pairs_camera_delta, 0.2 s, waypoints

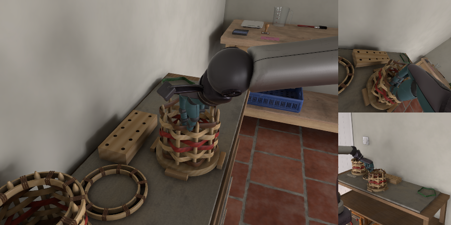R 47 28 651, -3 78 63, -29 -61 74, 0, tips 15 40 123, 23 51 126, 6 51 125, -10 43 56, -22 42 51. Base. Camera 525, 1 -86 -52

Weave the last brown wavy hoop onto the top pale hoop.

position x=+0 y=+6 z=+4 rotation rx=-0.1 ry=+0.5 rz=-0.9 thumb thumb_x=+3 thumb_y=+36 thumb_z=-20 index index_x=-6 index_y=-20 index_z=-10 middle middle_x=-1 middle_y=-19 middle_z=-12 ring ring_x=+0 ring_y=+0 ring_z=+0 little little_x=+1 little_y=+0 little_z=+1 | base forward=+0 left=+0 turn_left=+0.0
